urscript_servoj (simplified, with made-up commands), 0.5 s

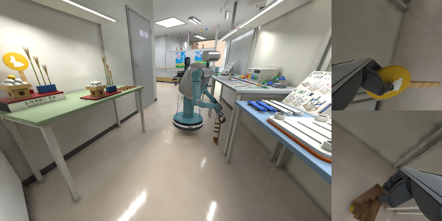R joints 33 17 -53 88 -7 -55 48, 485 -73 333, -10 -1 -99, 97 20 -10, 6, tips 15 32 124, 22 53 125, 4 54 124. L joints 1 27 -31 105 -40 -67 55, 372 312 346, -9 46 -88, -99 -16 2, 3, tips 14 -35 124, 19 -53 126, 3 -54 125. Torso joints 20. Base. Camera 697 -1591 1036, -54 76 -37, 82 57 -1
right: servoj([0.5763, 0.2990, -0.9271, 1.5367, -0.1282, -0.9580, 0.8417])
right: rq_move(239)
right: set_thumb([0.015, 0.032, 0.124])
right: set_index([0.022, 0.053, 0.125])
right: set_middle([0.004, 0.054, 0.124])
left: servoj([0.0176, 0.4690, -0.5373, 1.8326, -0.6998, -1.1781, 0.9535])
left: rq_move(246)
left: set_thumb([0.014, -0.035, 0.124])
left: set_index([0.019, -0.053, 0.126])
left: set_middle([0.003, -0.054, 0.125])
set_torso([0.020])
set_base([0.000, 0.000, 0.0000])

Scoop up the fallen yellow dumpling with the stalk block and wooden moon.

right: servoj([0.5769, 0.2991, -0.9271, 1.5396, -0.1267, -0.9623, 0.8404])
right: rq_move(255)
right: set_thumb([0.021, 0.062, 0.111])
right: set_index([0.019, 0.031, 0.113])
right: set_middle([0.005, 0.047, 0.120])
left: rq_move(255)
left: set_thumb([0.015, -0.059, 0.115])
left: set_index([0.019, -0.036, 0.119])
left: set_middle([0.004, -0.048, 0.122])
set_base([-0.032, -0.008, 0.0000])
